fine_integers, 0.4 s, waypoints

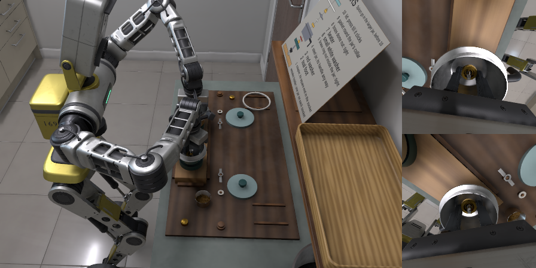R 395 -93 939, 0 0 -100, 80 -60 0, 33. L 395 97 939, 0 0 -100, -100 1 0, 33. Base. Camera 453 -953 1880, -2 71 -70, 100 3 1
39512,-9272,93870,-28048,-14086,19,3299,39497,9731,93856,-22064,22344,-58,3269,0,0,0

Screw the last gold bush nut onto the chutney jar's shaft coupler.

39512,-9272,93470,-28891,-12265,15,16,39497,9731,93656,-22031,22376,-53,2302,-8,3,1
